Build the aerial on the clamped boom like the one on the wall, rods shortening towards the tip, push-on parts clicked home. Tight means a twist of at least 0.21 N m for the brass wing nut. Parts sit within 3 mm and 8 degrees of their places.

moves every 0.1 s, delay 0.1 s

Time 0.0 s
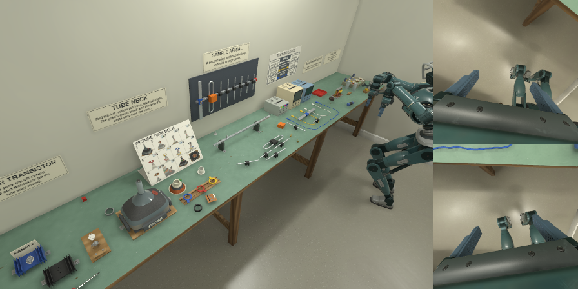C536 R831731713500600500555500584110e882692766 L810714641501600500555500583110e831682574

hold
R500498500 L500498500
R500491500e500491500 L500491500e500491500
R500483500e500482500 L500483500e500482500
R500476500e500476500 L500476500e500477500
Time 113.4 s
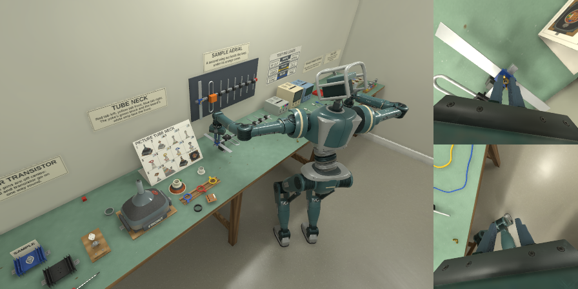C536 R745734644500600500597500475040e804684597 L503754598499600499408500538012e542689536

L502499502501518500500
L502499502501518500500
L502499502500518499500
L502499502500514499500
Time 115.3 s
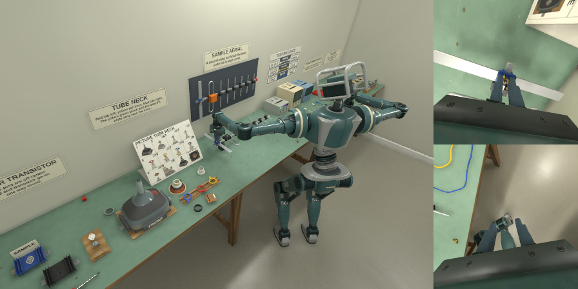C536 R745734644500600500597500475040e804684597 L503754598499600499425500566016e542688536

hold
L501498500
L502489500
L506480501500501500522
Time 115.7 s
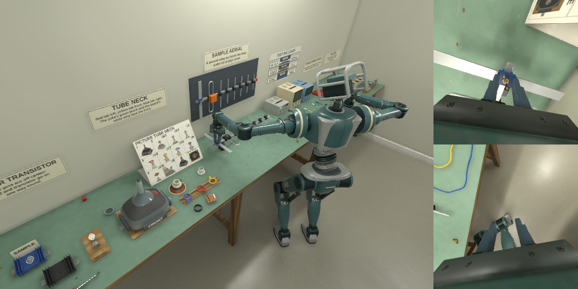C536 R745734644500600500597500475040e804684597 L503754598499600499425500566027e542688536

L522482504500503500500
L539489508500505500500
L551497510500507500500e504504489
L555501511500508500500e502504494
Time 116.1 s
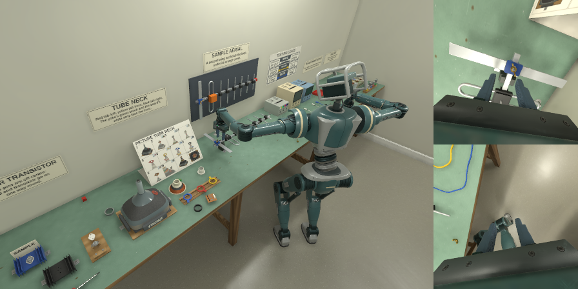C536 R745734644500600500597500475040e804684597 L515747601499600499429500570049e544689531

L556503512500508500500e501502497
L556503511500507499500
L556503511500507499500
L557504511500508499500
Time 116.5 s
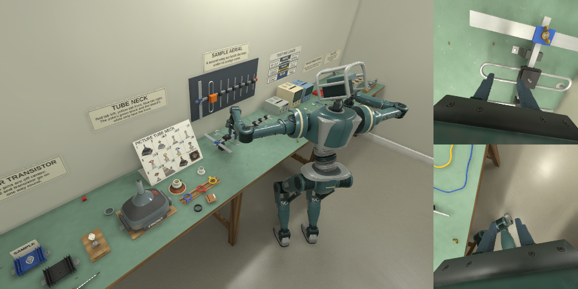C536 R745734644500600500597500475040e804685597 L535748605498600499436499577049e544689531

L557503512500508499500
L555503512500507499500
L556503512500507499500
L556504511500508499500
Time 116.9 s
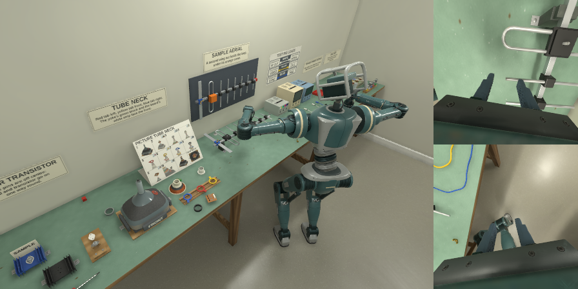C536 R745734644500600500597500475040e804684597 L558749610499600500444500583049e542688537

L556505511500508499500
L556507511500507500500
Re500501500 L556508512500507500500e500495554
Re500502500 L556508512500508499500e504494558
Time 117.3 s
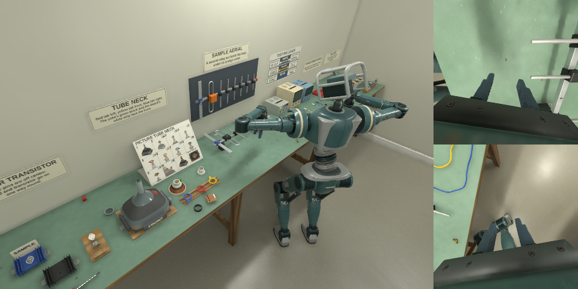C536 R745734644500600500597500475040e804685597 L585751615498600500455500589049e540686560

L554508512500508499500e510496560
L555509511500507499500e516498562
L556509511500507500500
L556509511501507500500
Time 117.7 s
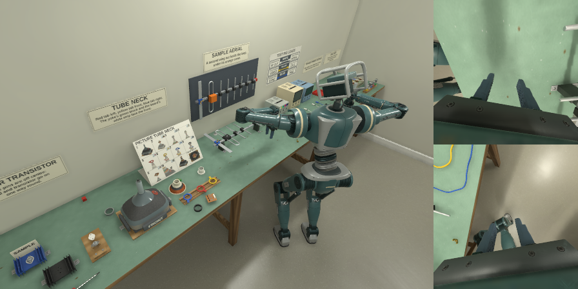C536 R745734644500600500597500475040e804685597 L605755619499600499464500593049e544685580

L555509511500508499500
L555509511500508499500e539505555
Re500496499 L556509511500507499500e544506552
L556509511500507499500e549507546
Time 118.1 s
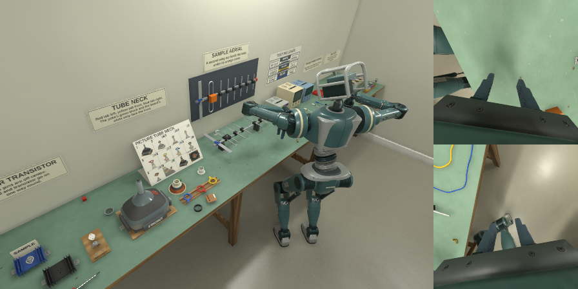C536 R745734644500600500597500475040e804686597 L628758624499600500474500597049e558686605

L555509511500508499500
L554509511501508500500
L551509510501507500500
L545508509500506499500
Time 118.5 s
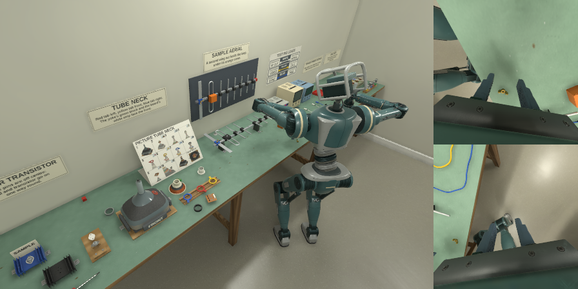C536 R745734644500600500597500475040e804685597 L653763629499600500486500599049e584691625

L532509506500504499500
L518509504500502499500
L507507502
hold
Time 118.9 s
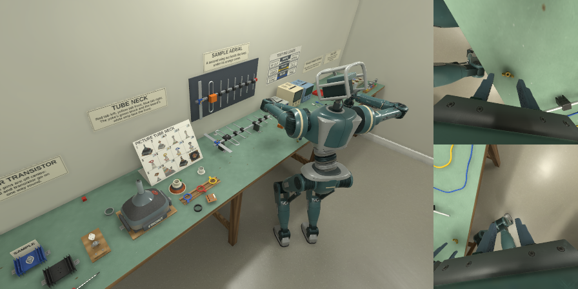C536 R745734644500600500597500475040e804685597 L665766632499600500491500600049e592694629

hold
hold
hold
L499505502
L498512504501500500500
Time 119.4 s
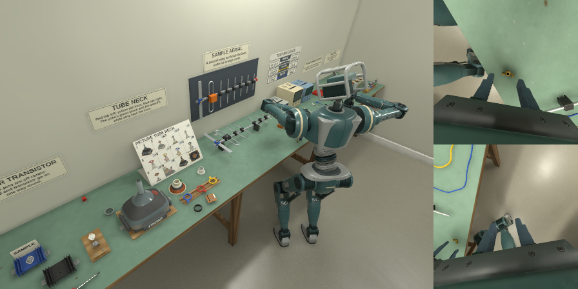C536 R745734644500600500597500475040e804685597 L665767632500600500491500600049e593694629

L498517504
L500518502
L501516501
L500512500500499500500
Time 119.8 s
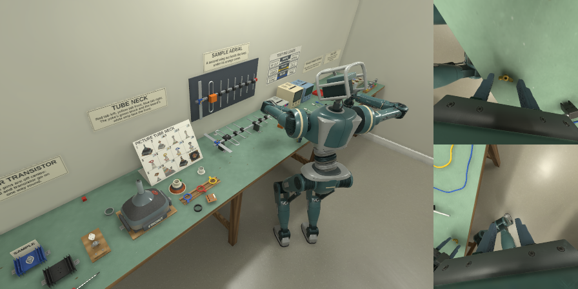C536 R745734644500600500597500475040e804685597 L665774633500600500491500600049e593698628

L500507500
L500502500500500500500
hold
L500499500500500500472
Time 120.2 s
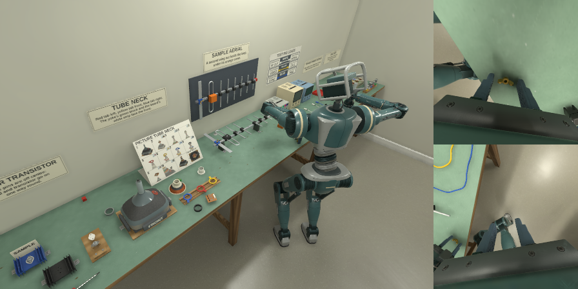C536 R745734644500600500597500475040e804685597 L665776633500600500490500600049e593699628

hold
L500500500
hold
hold
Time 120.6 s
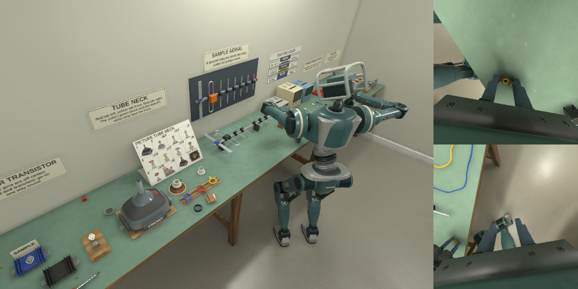C536 R745734644500600500597500475040e804685597 L665776633500600500490500600031e593699628

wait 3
L494492499500498500500
L486484498500494500500
L471482497500487500500
L457485495499481500500
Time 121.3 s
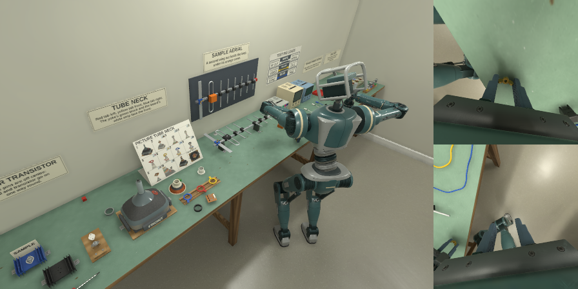C536 R745734644500600500597500475040e804685597 L662773633500600501487499599030e590698627

L449485494499477500500e450487475
L445484493500476500500e450485469
L445485493500476500500e453487464
L445485493499476500500e453488458
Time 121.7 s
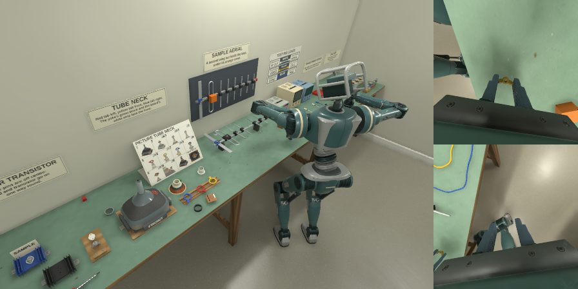C536 R745734644500600500597500475040e804685597 L642766630500600500457500590030e571692617

L446485494499476500500e458489455
L445484494500476501500e463489452
L444484493500475501500
L445484493500476500500
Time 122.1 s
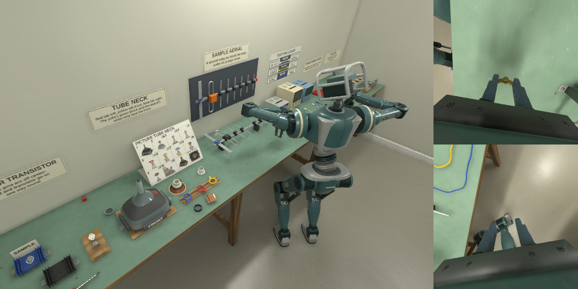C536 R745734644500600500597500475040e804685597 L619760628500600500428500570030e552688598

L445485493500476500500
L445485494500476501500
L443485494499475501500
L444487494499475500500
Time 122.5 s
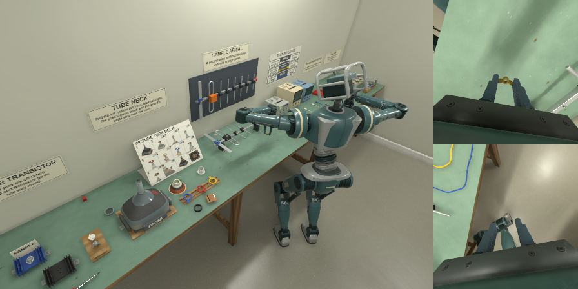C536 R745734644500600500597500475040e804685597 L594753624500600500407500537030e541686569

L443489493500475500500
L443490493500475500500
L443492493500475500500
L444493493500475501500
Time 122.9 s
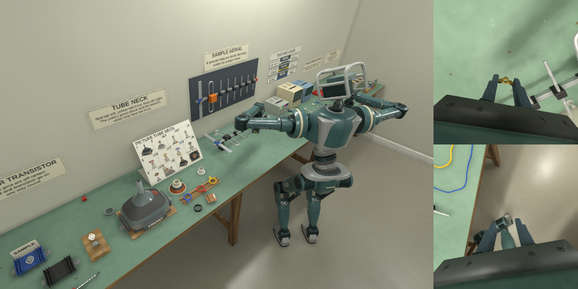C536 R745734644500600500597500475040e804685597 L570748621501600500400501501030e540686551

L443494493500475501500
L442494493500475500500
L443495493500475500500
L444495494500475501500
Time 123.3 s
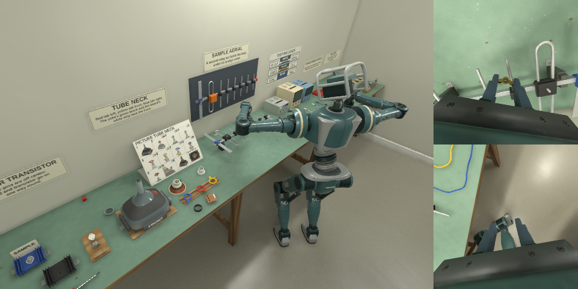C536 R745734644500600500597500475040e804685597 L546745618501600500406501465030e541686543

L448496494500476501500
L454497495500479500500
L466501496500485500500
L479505498500491501500
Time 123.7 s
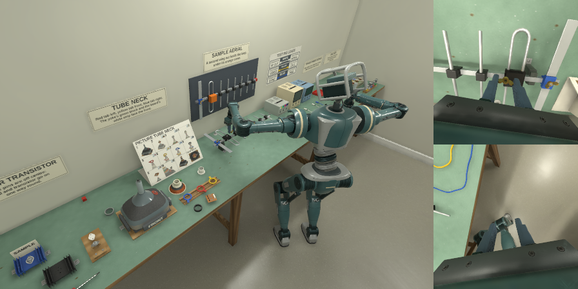C536 R745734644500600500597500475040e804685597 L527744616501600500421500439030e541686542

L491505499
L498502500
hold
hold
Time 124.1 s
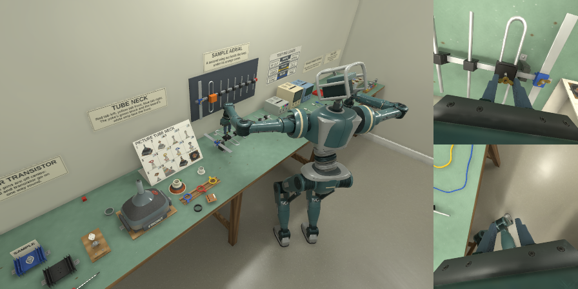C536 R745734644500600500597500475040e804685597 L522745615500600500426500433030e541686543

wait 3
L500501500
L500503500
L500505500499500500500
L500505500
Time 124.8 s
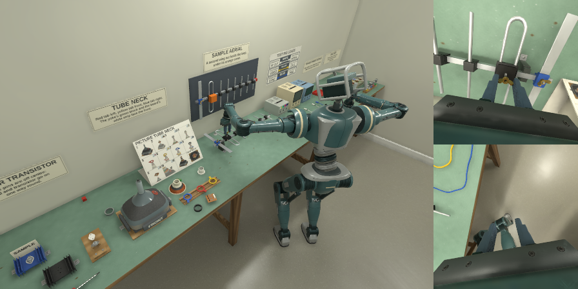C536 R745734644500600500597500475040e804685597 L522746615500600500426500433030e541686543

L500506500
L500506500
L500506500
L500505500
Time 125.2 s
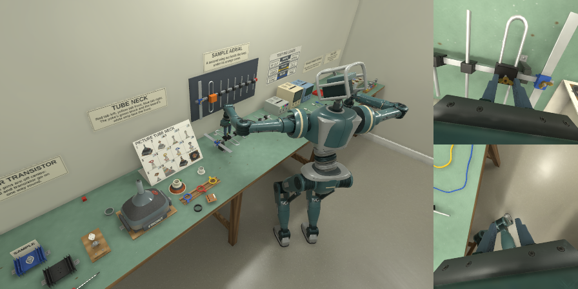C536 R745734644500600500597500475040e804685597 L522749615500600499426499433030e541686544

L500505500
L500506501
L500506501
L500506500
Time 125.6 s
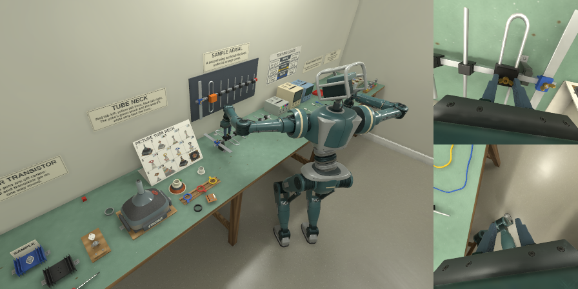C536 R745734644500600500597500475040e804685597 L522751615500600499426499433030e541686544

L500505500
L500508500
L500510500
L499501500
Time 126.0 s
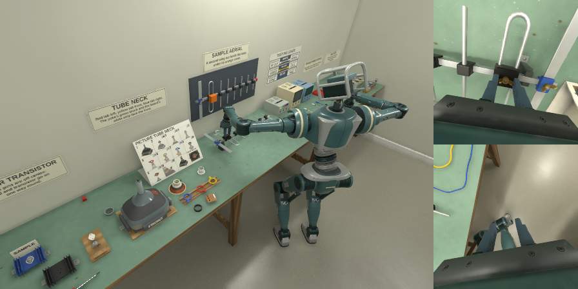C536 R745734644500600500597500475040e804685597 L522751615499600499426499433030e541686544

L500501500
hold
hold
hold
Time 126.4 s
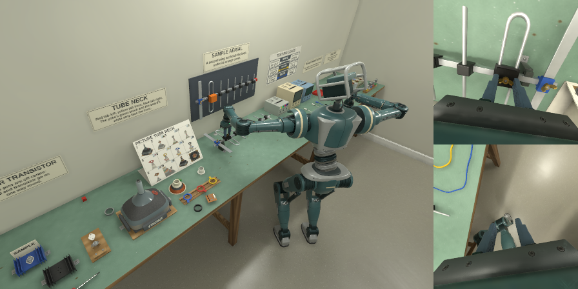C536 R745734644500600500597500475040e804685597 L522751615499600499426499433030e541686544

hold
L500501500500503500500
L500501500500519499500
L500502500500537499500
L500502500500547500500
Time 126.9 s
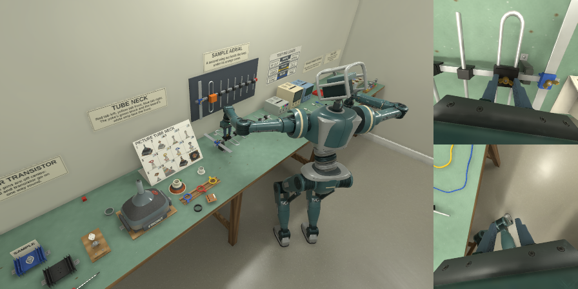C536 R745734644500600500597500475040e804685597 L522751615500600499415499447030e541686544

L500502500500549500500
L501502500500549500500
L501502500500549500500
L501502500500549500500
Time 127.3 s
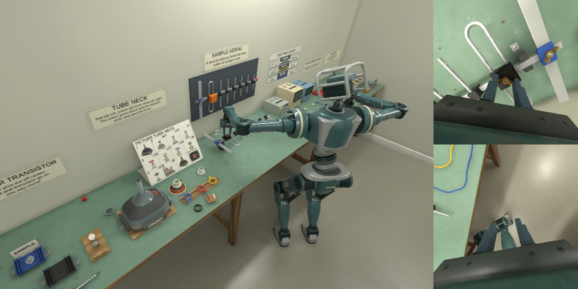C536 R745734644500600500597500475040e804685597 L522751615500600499401500513030e541686544

L501502500500550500500
L501502500500549500500
L501502500500550500500
L501501500500550500500
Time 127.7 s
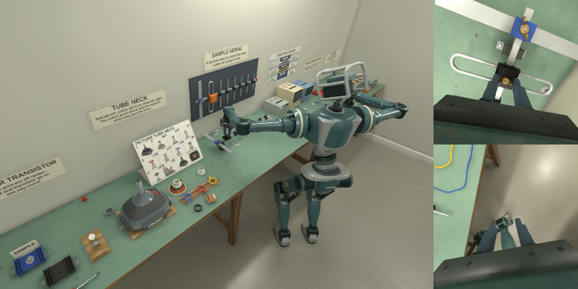C536 R745734644500600500597500475040e804685597 L522751615500600500432500574030e541686544

L501502500500549500500
L501502500500550500500
L501502500500550500500
L501502500500537500500
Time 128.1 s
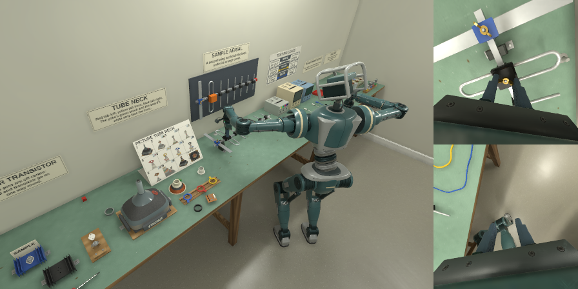C536 R745734644500600500597500475040e804685597 L522751615500600499496501600030e541685544

L501502500500519500500
hold
hold
L501501500500500500510
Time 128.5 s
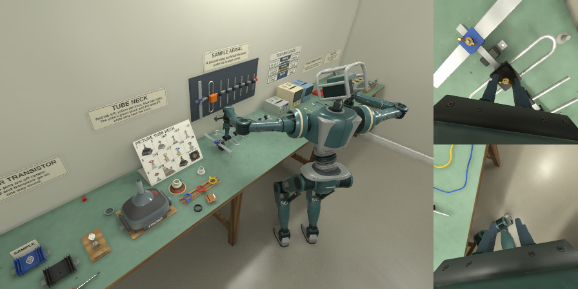C536 R745734644500600500597500475040e804685597 L522751615500600499521501598030e541685544

L501500500500500500508
L499498500
L492496500
L486496502500500501500
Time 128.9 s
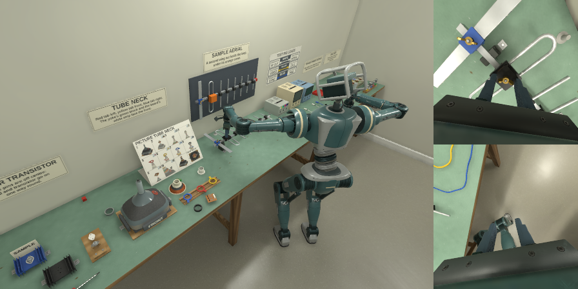C536 R745734644500600500597500475040e804685597 L521751615500600499521501598038e540685544

L487497508
L491499515
L500500521
L508500522
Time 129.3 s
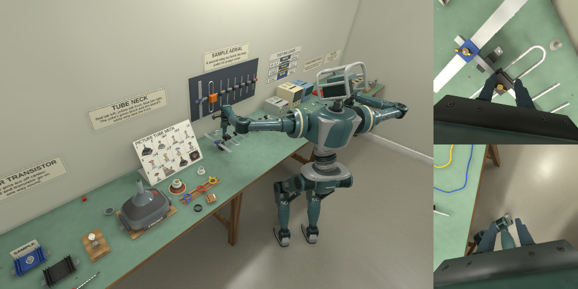C536 R745734644500600500597500475040e804685597 L517750619499600499521501598038e540686548

L513500516500495500500
L515500508500490500500
L515501502500488500500
L515500499500487500500
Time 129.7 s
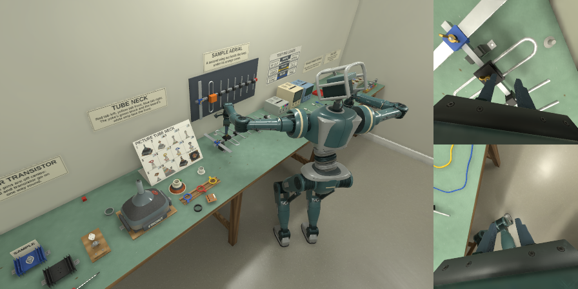C536 R744734644500600500597500475040e804685597 L522750625499600499510501600038e540687553

L513500494500487500500
L509500489501487500500
L503501484500487500500
L497501482500487499500
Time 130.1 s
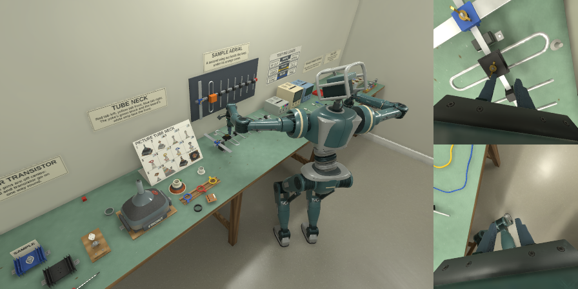C536 R745734644500600500597500475040e804685597 L526750622499600500491500600038e540686549

L489500485500487499500
L483500491500487500500
L479500494499487500500
L478500495499487500500
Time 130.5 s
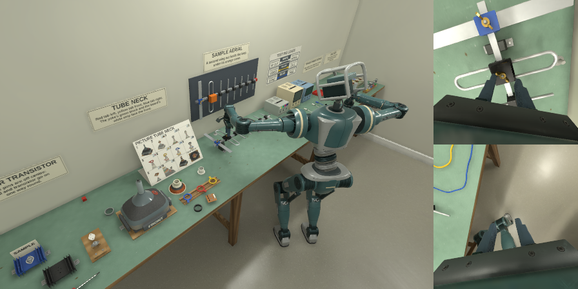C536 R745734644500600500597500475040e804685597 L521750617499600499472501596038e540685546

L481500502500487500500
L486500511500487501500
L493500516500488501500
L499500517501488500500
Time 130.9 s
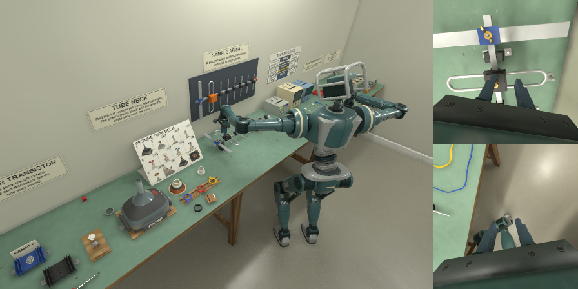C536 R745734644500600500597500475040e804685597 L515750619499600498455501589039e540686551

L505500514501487500500
L510500511501487500500
L514500508501487500500
L517500506500487500500
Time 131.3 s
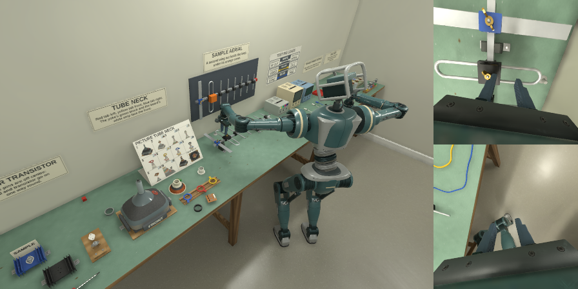C536 R745734644500600500597500475040e804685597 L518750624499600499439500580038e540687553

L515500496500487500500
L512501488500488500500
L504500482500487500500
L496500480500487500500
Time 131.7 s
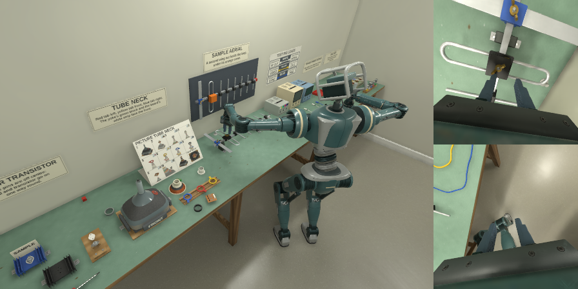C536 R745734644500600500597500475040e804685597 L522750622499600499428500569038e540686551

L489500482500487500500
L489500485500488499500
L492500490500492500500
hold
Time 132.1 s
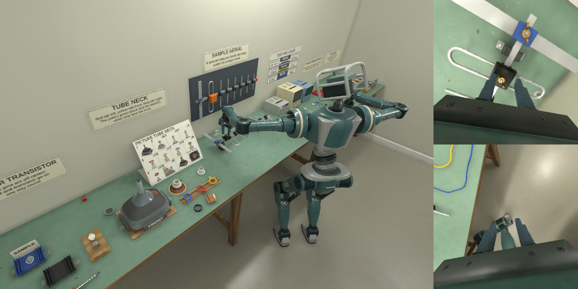C536 R745734644500600500597500475040e804685597 L519750615499600500416500555038e540685545

hold
hold
L493500497500495500500
L485500495500490500500
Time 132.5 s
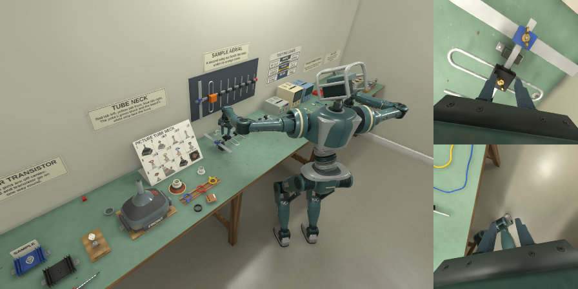C536 R745734644500600500597500475040e804685597 L519750615499600499416499554038e541685544

L481500499500487500500
L485500506500487500500
L492500512500488500500
L499500514500488500500
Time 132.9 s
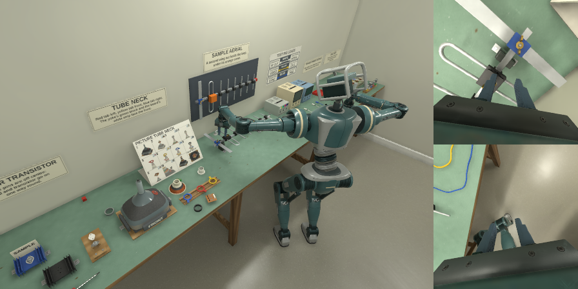C536 R745734644500600500597500475040e804685597 L512750615499600499406500535039e540685547

L504500515500487500500
L506500516501487500500
L511501511501487500500
L515501502500487500500
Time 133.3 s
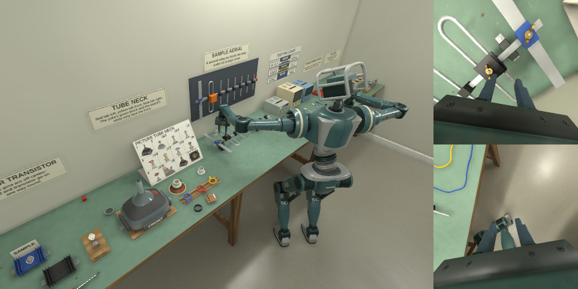C536 R745734644500600500597500475040e804685597 L514750621499600499402500520038e540686551

L516500493500487500500
L515500488500487500500
L509500483500487500500
L503500481500488500500
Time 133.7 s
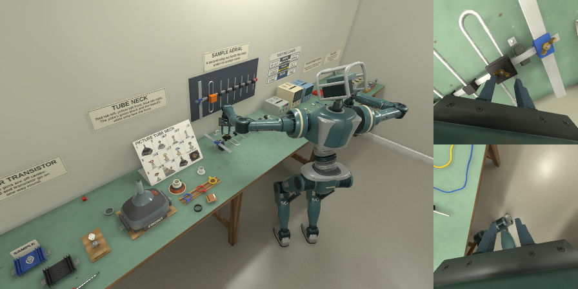C536 R745734644500600500597500475040e804685597 L520751617498600499400498499038e540685546

Re501500500 L500500479500488499500e503499481
L497500478500487499500e503500481
L490500484500487500500e501500489
L484500491499487500500e500499497
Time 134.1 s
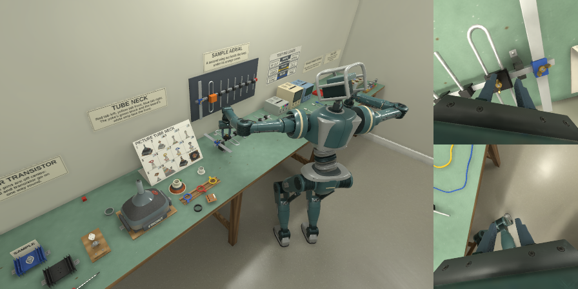C536 R745734644500600500597500475040e804685597 L519751610499600500402499482039e541685540

L484500500500487500500e499501506
L487501508500488500500
L490500512500488500500
L494500514500487500500
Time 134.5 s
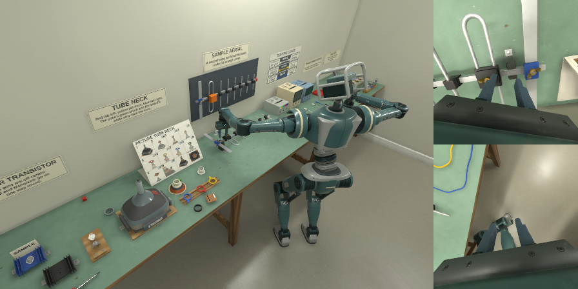C536 R745734644500600500597500475040e804684597 L513751611500600499407499463038e541685543

L499500515500487501500
L505500515500487501500
L512500511501487500500
L517500505501487500500
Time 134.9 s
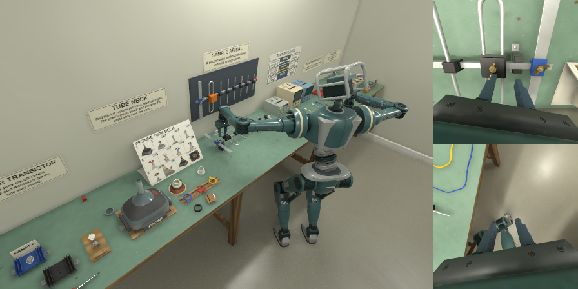C536 R745734644500600500597500475040e804684597 L513751615499600499415498448038e540686547

L518500497500488500500
L515501490500488500492
L512502493
L510504500
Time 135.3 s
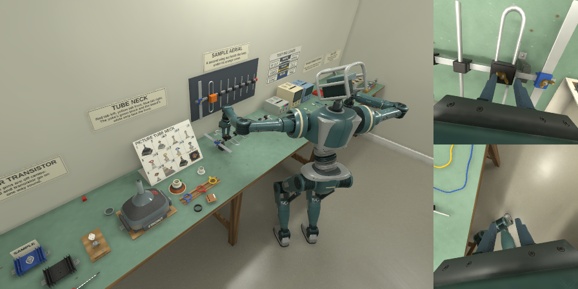C536 R745734644500600500597500475040e804684597 L521751614499600499425499433030e541685543

L506503503
L503502502
hold
L500500500500499500476
